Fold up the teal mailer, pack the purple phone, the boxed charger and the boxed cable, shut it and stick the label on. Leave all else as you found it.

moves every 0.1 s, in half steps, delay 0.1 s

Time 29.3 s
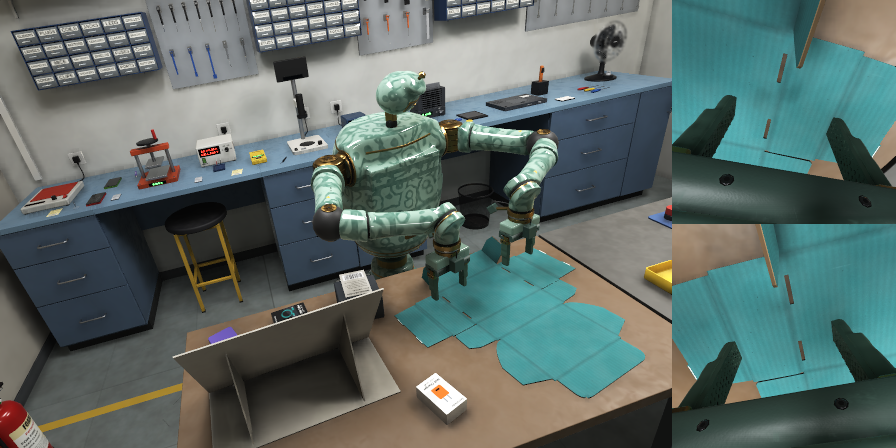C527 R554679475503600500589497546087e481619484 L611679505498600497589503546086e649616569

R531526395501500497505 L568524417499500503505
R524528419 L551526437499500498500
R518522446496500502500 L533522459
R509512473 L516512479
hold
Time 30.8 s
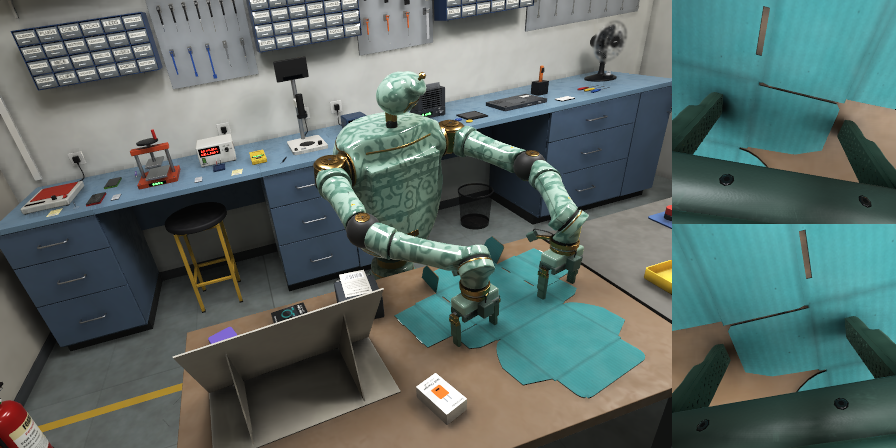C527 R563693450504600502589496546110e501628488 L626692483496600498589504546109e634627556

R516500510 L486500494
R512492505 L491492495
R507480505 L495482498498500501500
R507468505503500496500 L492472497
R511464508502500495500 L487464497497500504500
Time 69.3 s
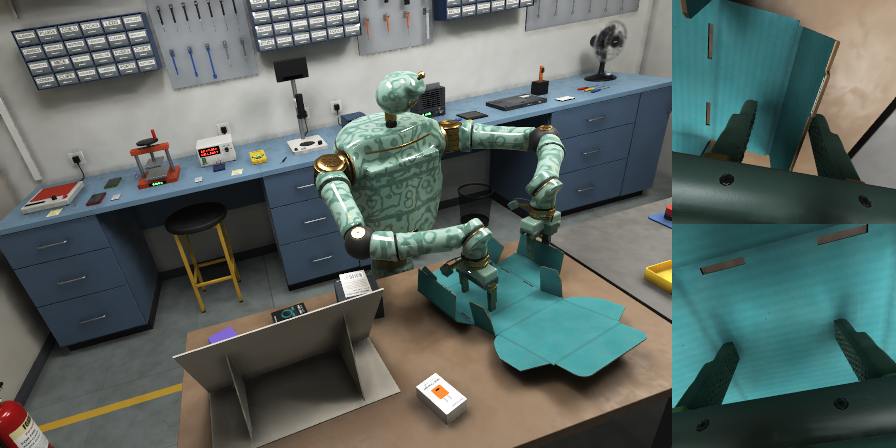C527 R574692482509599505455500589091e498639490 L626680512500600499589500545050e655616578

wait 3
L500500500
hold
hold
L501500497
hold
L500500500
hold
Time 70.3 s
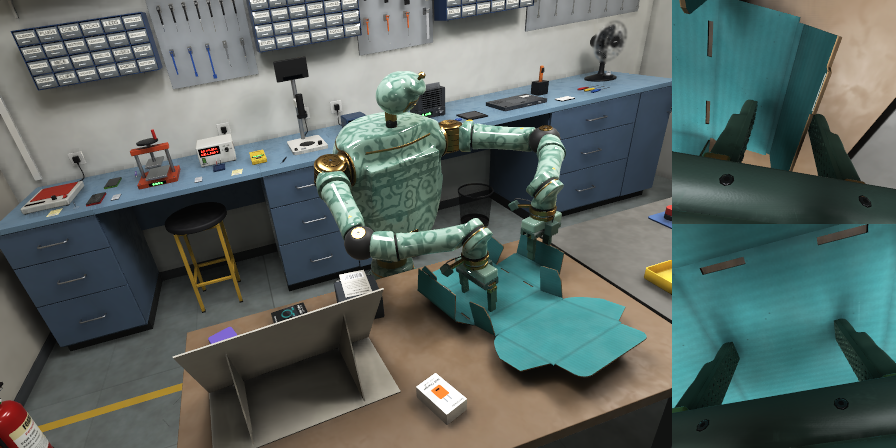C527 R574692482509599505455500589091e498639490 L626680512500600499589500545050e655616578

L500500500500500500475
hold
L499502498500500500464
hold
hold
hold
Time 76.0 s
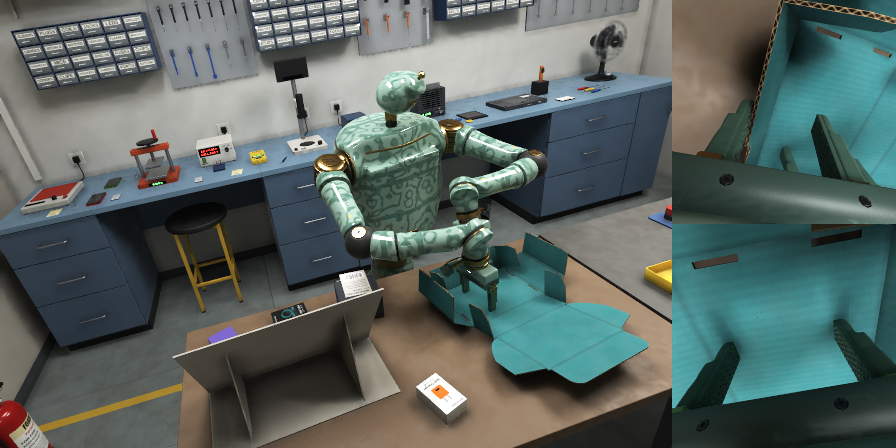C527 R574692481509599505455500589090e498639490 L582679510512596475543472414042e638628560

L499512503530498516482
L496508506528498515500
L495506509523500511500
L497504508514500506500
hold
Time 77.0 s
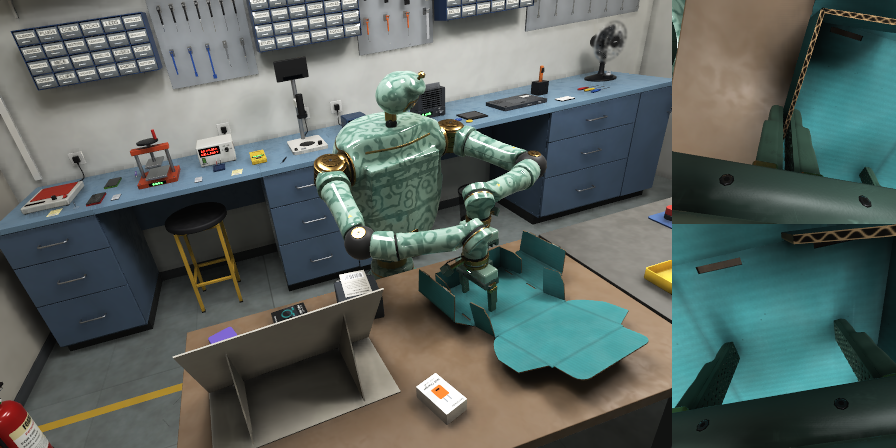C527 R574692482510599505455500589091e498639490 L581681511501600498544498410003e637628558

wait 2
L498508505
R499508498 L498512505
R501492497
R501468493
R502430486498500501500
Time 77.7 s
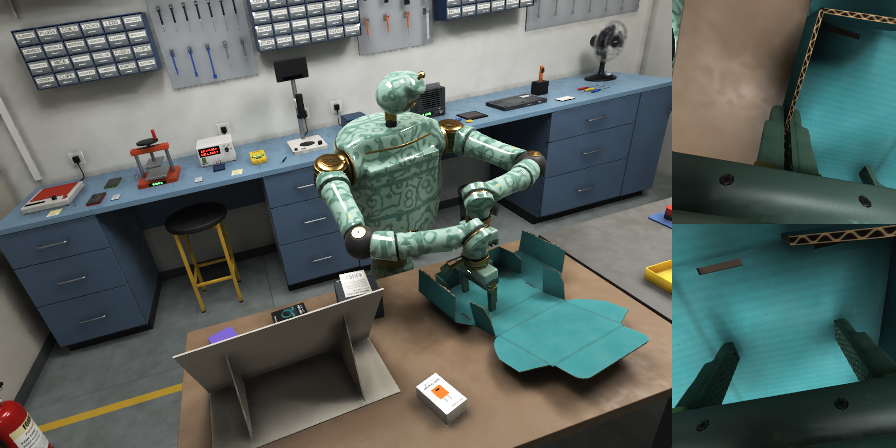C527 R574692481509599505455500589091e498639490 L581681511501600497544497410002e637628558

R502406477499500503503
R494408456497500508500
R483422435493500512500
R474446417495500512500
R468472409495500509500
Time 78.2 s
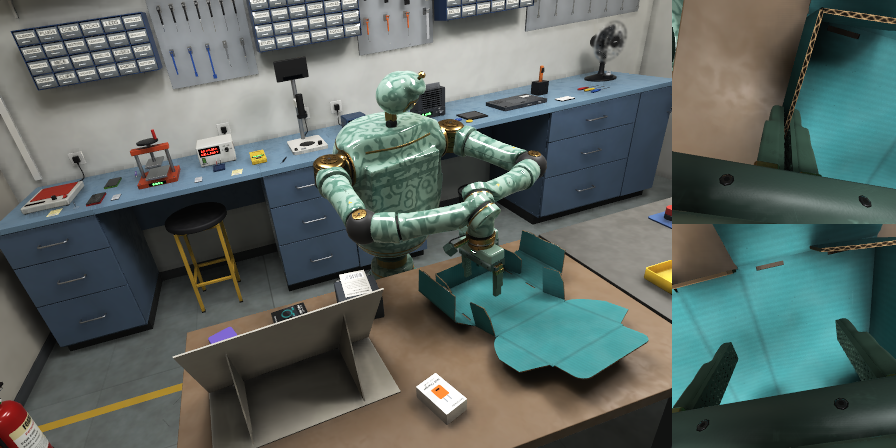C527 R573671471504600502455500589094e501624488 L581681511501600498544497410002e637628558

R468506418
R475532436
R486546462
R497544486
R501526497
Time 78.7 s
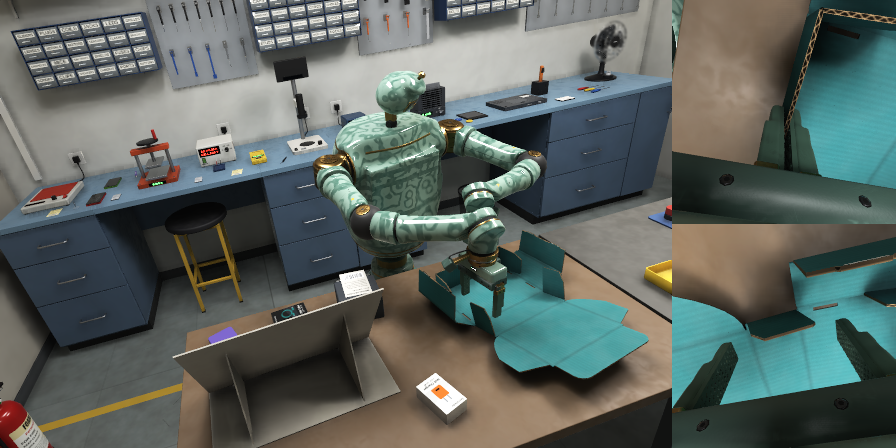C527 R566673453500600501455499589094e504624488 L581681511501600498544497410002e637628558

R500510500
hold
hold
R500518500500502500500
R501534502500504500500
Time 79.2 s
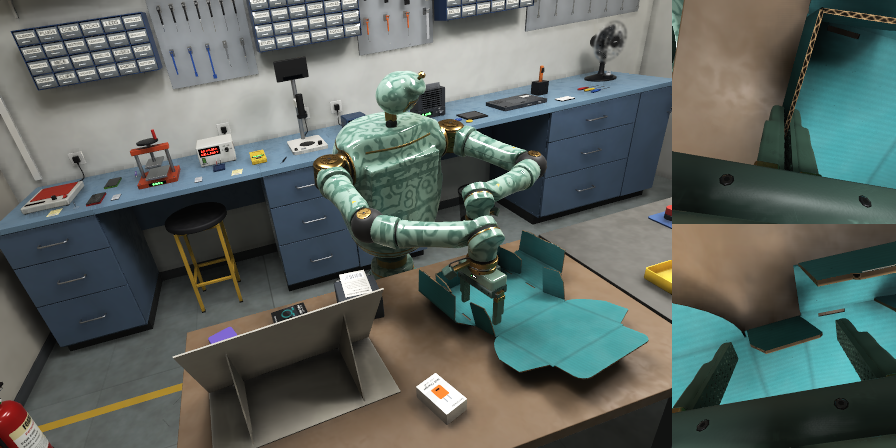C527 R566677452500600500455500589094e504625489 L581681511501600498544497410002e637628558

R497526508
R495506516
R492488520
R491480522
R491478522
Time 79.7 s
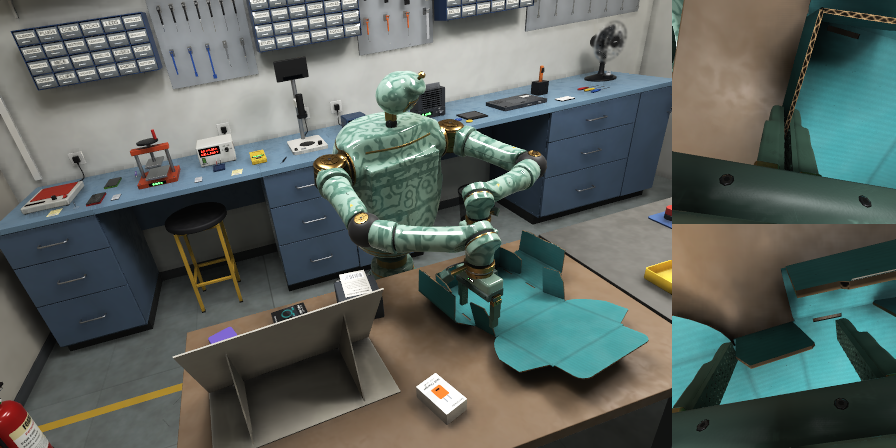C527 R565680456500600500456500590094e500628488 L581681511501600498544497410002e637628558

R490480525
R491484527
R489488528
R487492529
R488494530
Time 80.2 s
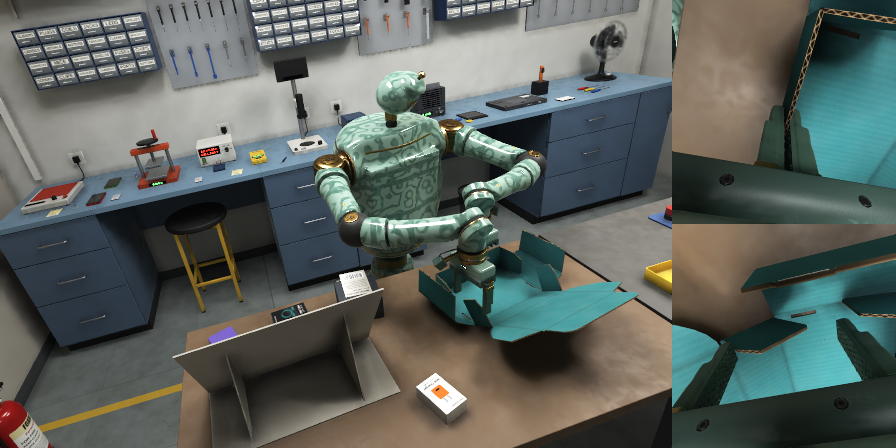C527 R563675461501600499456501590095e495626486 L581681511501600498544497410002e637628558

R489498532
R487500533
R487504533
R487508533
R486510531
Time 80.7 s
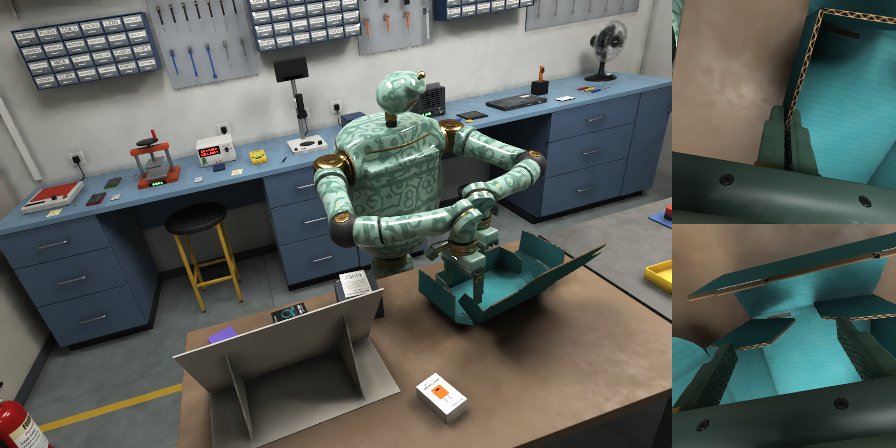C527 R559674469501600498456502590095e489625485 L581681511501600498544497410002e637628558

R487514529
R493518521
R498520514504500503489
hold
hold
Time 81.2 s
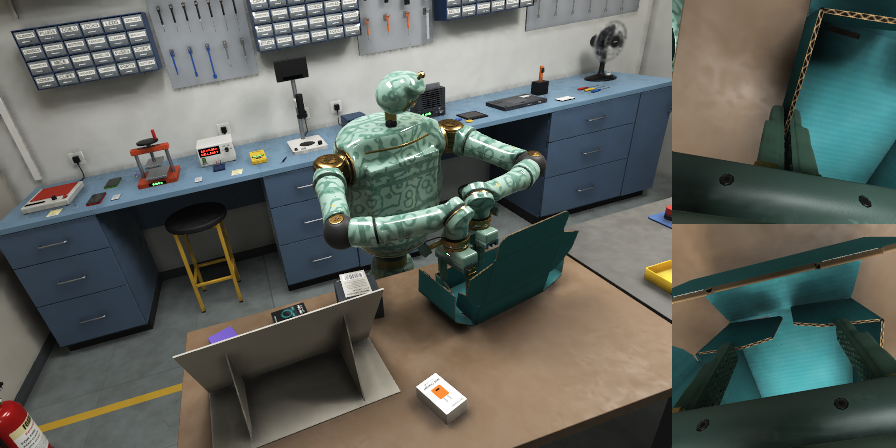C527 R557675475501600498457502590087e485626485 L581681511501600497544497410002e637628558

R501512497
hold
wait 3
R500512500503500501494 L498508505505498502527
R499512503 L498502505505498502533e500506500
L499480503
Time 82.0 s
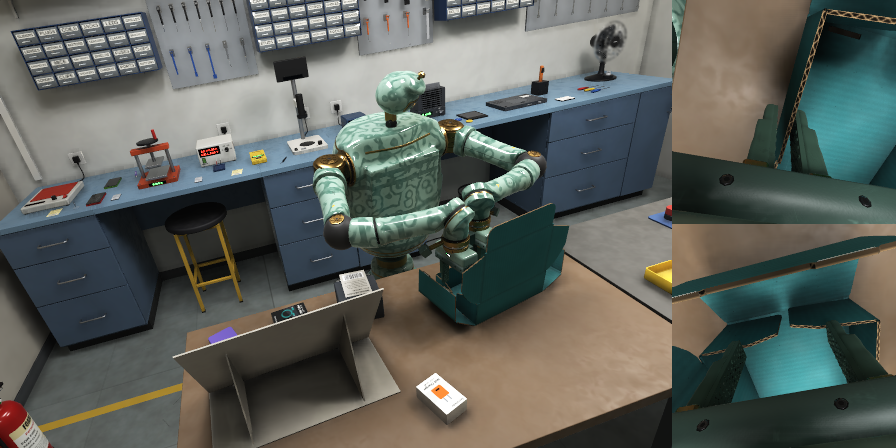C527 R557676476500600499457501590077e486626485 L581682511501600499544499410028e637628558

L500454500501498502513
L502424499501494502500
L509406500501488502512
L527422500502466504500
L547448499502442508513
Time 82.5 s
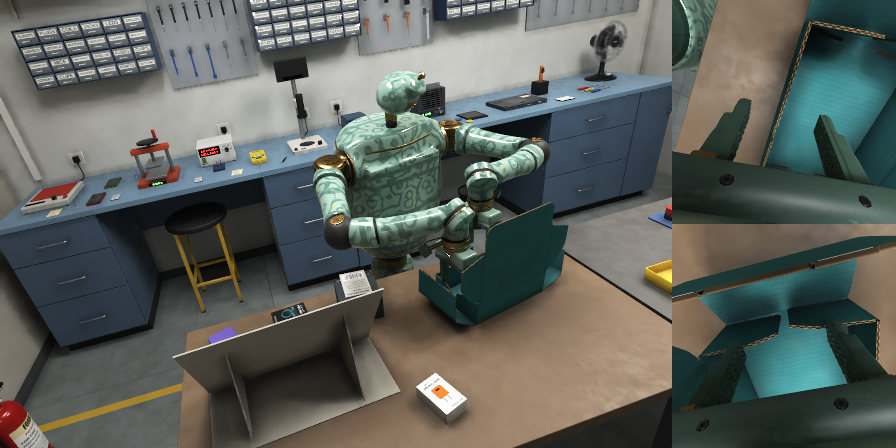C527 R557676476500600500457500590077e486626485 L583665512499600499551500414060e638618558

L559466498503426510500e536472536
L565474497503418510512
L565480497503416510500
L569480495503414510513
L567480496504416512500
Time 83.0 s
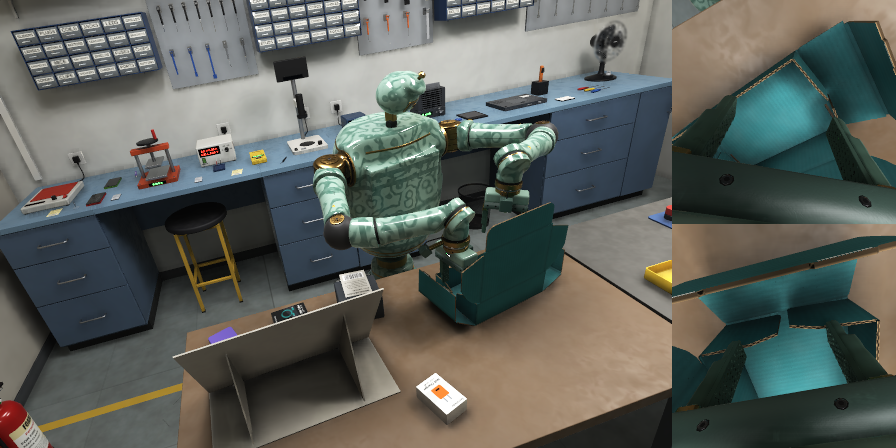C527 R557676476500600500457500590077e486626485 L601656511490599498597510478098e650607570

L567480496504416512511
L569488495503422514500
L564504495500434518500
L554540491494460528500
L539574489487482533500
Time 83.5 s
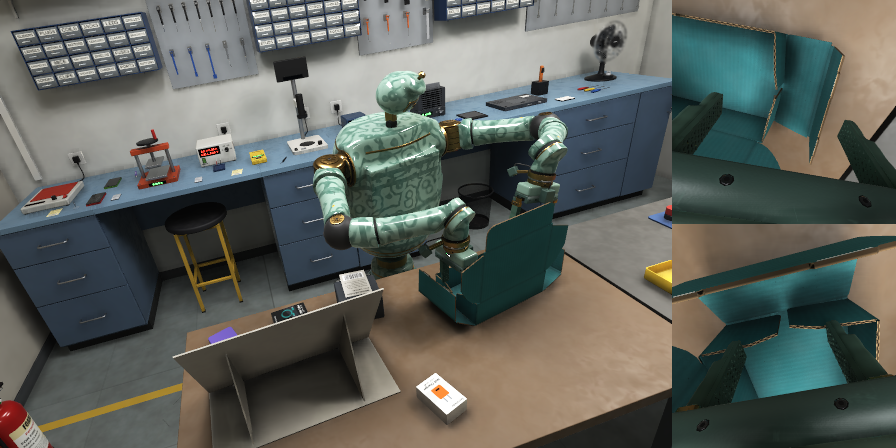C527 R557676476500600500457500590077e486626485 L618657509475596488588527540109e658609583

L517598489488494526500
L495606489490500516500
L485586492494502510500
L487560495
L492530497
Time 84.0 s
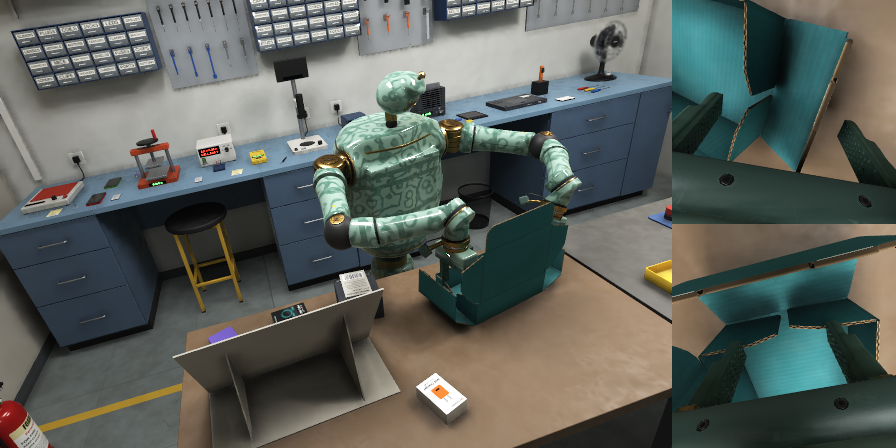C527 R557676476500600500457500590077e486626485 L619678507461590481581543540109e659624587

L497510499
hold
hold
L486500489
L473498482499500503500
L468478480494500510500
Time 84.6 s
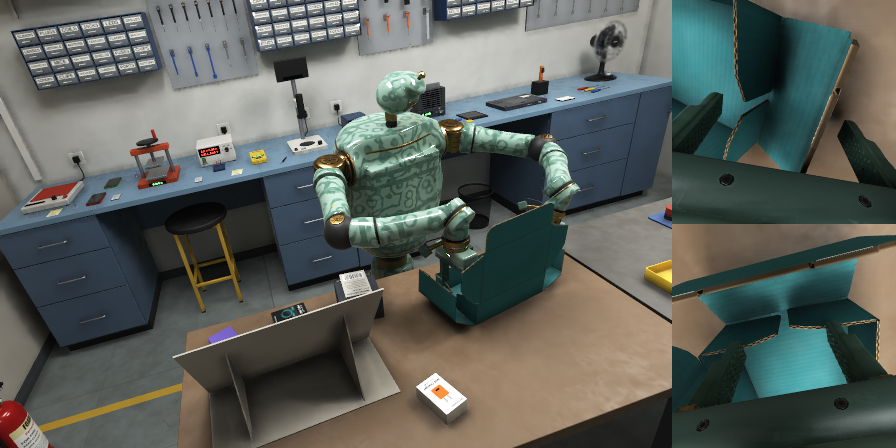C527 R557676476500600500457500590077e486626485 L617681506461590481581543539109e658626586

L470458484489500519500
L473454486488500526500
L474460488486500531500
L474466488483500533500
L474472488483500533490
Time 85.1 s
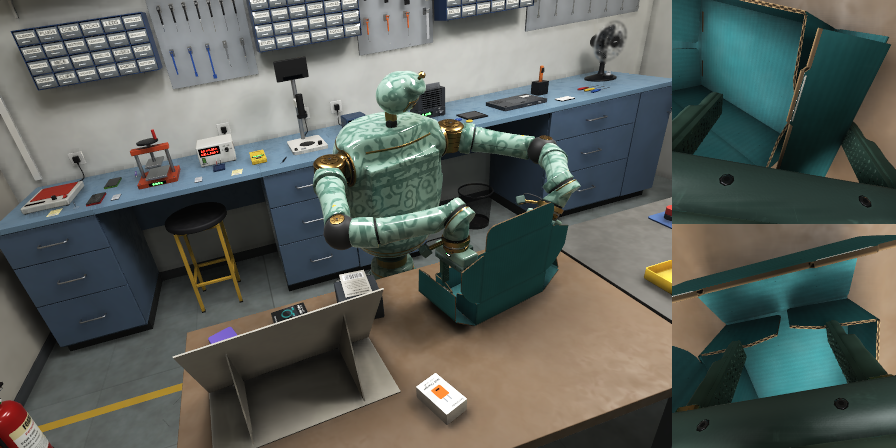C527 R557676476500600500457500590077e486626485 L610671502445579473571561535109e658628587

L477478489484500535500
L482486491486500531480
L491502495492500520500
L500514500496500506481
L506518504500500496500
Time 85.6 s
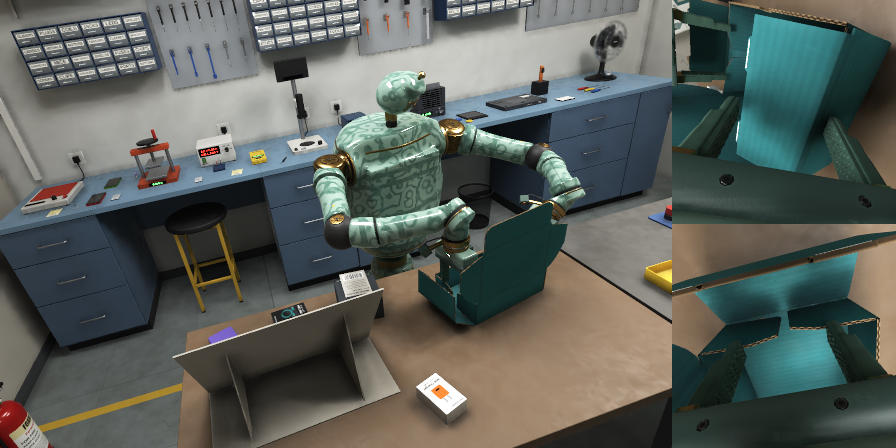C527 R557676476500600500457500590077e486626485 L605667499427558464552581526080e658635591

L504520503506500486500
L496522497521500461500
L488520495532500437496
L489518492533500432500
L496522496529500437494
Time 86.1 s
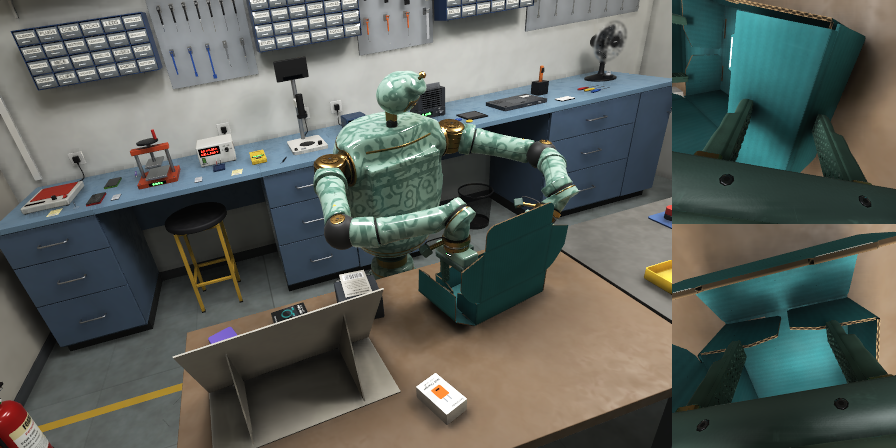C527 R557676476500600500456500590077e486626485 L605673500445580474572561534057e656628583

L501524497527500442500
L504526498525498447490
L507524501522498454500
L507524501515500459495
L515524499497500462500
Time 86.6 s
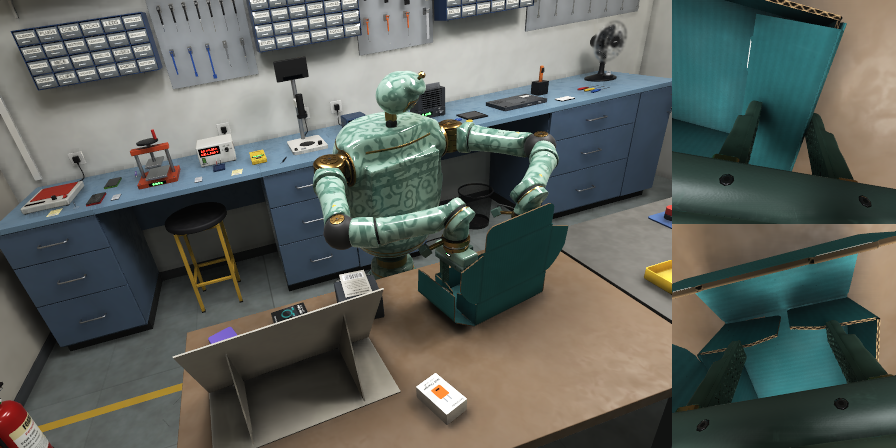C527 R557676476500600500457500590077e486626485 L605679499493600496590508544041e645615564

L520522495477502462494
L519520493463504467500
L517516489457506472490
L514512488456504484500
L511514490457504494490
